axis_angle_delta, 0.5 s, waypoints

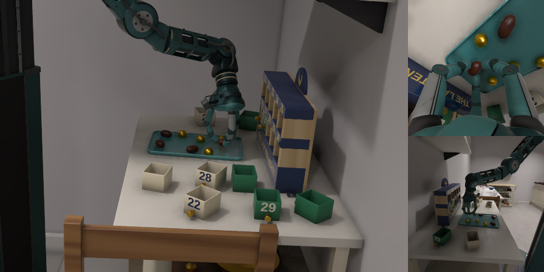R 408 331 43, 0 0 -100, -75 67 0, 24, tips 0 -19 152, 17 10 152, -19 11 152. Base. Camera 1025 -971 583, -43 83 -35, 87 48 7

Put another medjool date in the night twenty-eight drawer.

position: 1.2 -3.1 0.7; rotation: 0.05 -0.03 -1.00 37.5; gripper: 1.0; thumb: 0.0 0.7 -0.3; index: -0.6 -0.3 -0.2; middle: 0.8 -0.4 -0.3
base: 0.0 0.0 0.0
